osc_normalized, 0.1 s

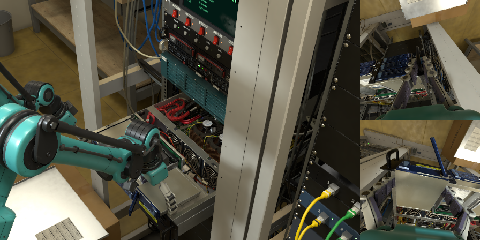R 607 12 91, 20 0 -98, 0 100 0, 111. L 573 374 59, 45 0 -89, 0 100 0, 14. Camera 78 -712 1125, 48 59 -64, 79 -61 3

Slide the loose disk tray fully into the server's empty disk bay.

[-0.049, 0.044, 0.013, 0.007, -0.008, 0.013, -0.75, 0.000, 0.000, 0.000, 0.000, 0.000, 0.000, 1.00]
